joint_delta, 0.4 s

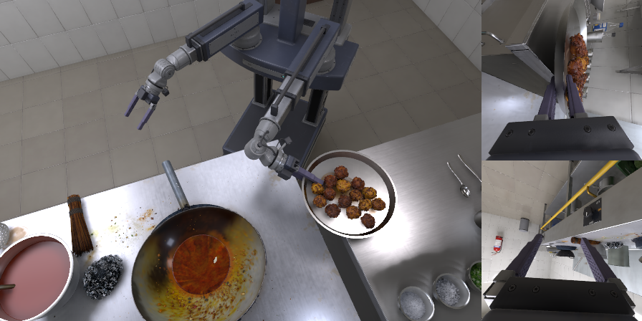R joints 20 2 16 0 -35 0, 627 -380 888, 77 -28 -57, 34 94 0, 80. L joints -2 65 95 -66 -97 3, 591 369 930, -8 91 -40, -3 40 92, 17. Torso joints 535. Camera 1090 383 1903, -42 -25 -87, -45 89 -4

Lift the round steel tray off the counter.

R501500500501502499500 L496500500481495500483 T503
